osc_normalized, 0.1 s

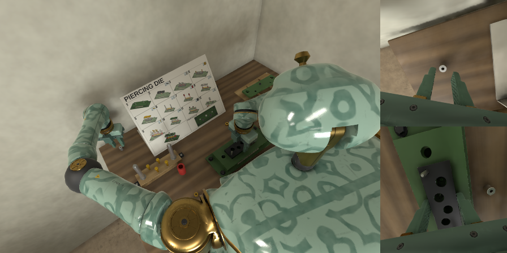R 370 -57 40, 0 -1 -100, -97 -26 0, 48. L 592 445 44, 0 0 -100, -26 -97 0, 30. Base. Camera -12 215 779, 60 -12 -79, -33 -94 -12

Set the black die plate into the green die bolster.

[-0.001, 0.000, -0.004, 0.000, 0.000, 0.000, 0.32, 0.004, 0.003, -0.025, 0.000, 0.000, 0.000, 0.45, 0.000, 0.000, 0.000]
